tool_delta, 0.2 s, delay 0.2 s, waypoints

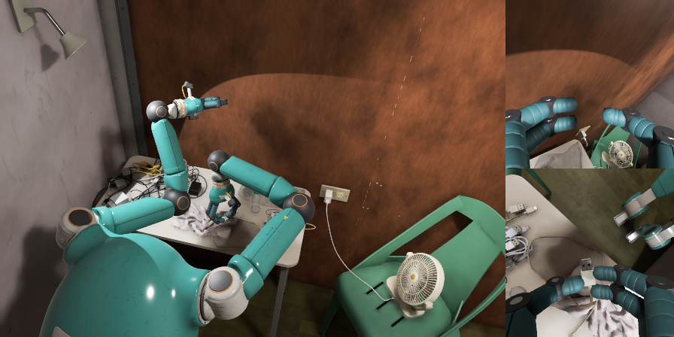R -35 1127 1001, 9 98 -16, -85 -1 -53, 8, tips 0 -15 130, 12 12 131, -12 8 131. L -56 823 1268, 86 11 50, 48 -51 -72, 27, tips 0 22 130, 12 -22 130, -12 -22 130. Camera 1249, 4 66 75, 100 -6 0

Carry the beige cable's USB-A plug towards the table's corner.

R508487510507497460492t500507497i500493497m500497498 L485502520470481489499t500500500i500500500m500500500
